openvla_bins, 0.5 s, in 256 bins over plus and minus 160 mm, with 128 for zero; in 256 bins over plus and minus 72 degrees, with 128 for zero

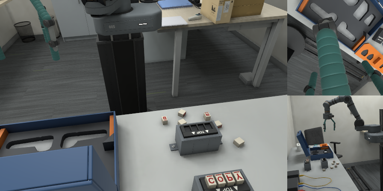R -256 -102 481, 0 82 58, -3 58 -82, 128. Camera 490, -5 -79 -61

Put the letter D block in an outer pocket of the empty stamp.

157 137 133 128 126 126 166
